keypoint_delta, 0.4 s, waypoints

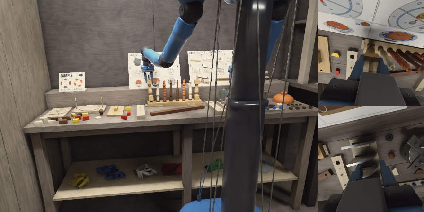R 568 297 1672, -1 98 18, 100 0 10, 47. L -84 277 1685, 6 100 7, 99 -7 10, 35. Base. Camera 478, -1 27 96, 100 3 0

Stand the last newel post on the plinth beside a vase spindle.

R500500500 L510505492483502505502498507 B500500500
